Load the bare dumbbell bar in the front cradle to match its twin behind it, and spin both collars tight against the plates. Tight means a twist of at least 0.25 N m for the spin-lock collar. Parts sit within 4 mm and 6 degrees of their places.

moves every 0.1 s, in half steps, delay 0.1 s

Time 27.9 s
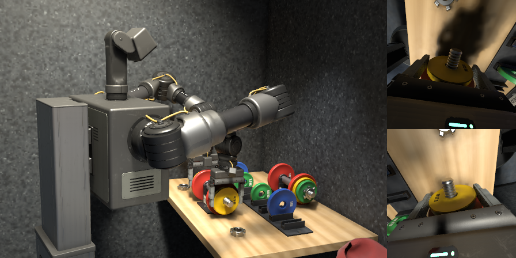C511 R531635601500600500406500466100e559539554 L512634653500600500594500535101e467537684

R498498498500500500510
hold
hold
hold
R500496498
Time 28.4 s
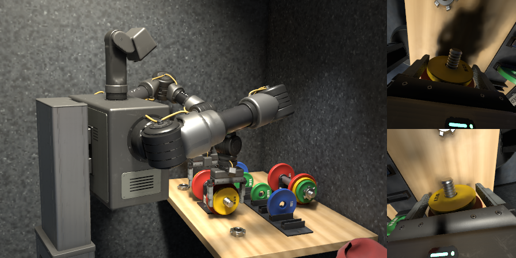C511 R531635601500600500406500466110e559539554 L512634653500600500594500535101e467537684

R500474496
R502444494e496454484
R508410496e493430474
R518392506e487422472
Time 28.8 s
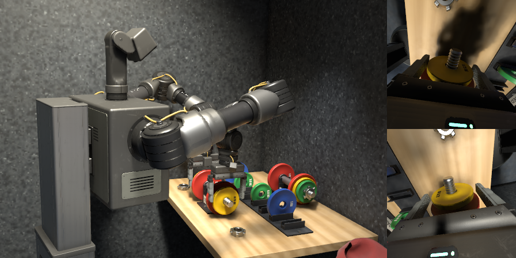C511 R532626601500600500406500466110e559531552 L512634653500600500594500535101e467537684

R547408535e484440488
R574442564e476470515 L498496498
R592476586e469498543
R595498593e462518561
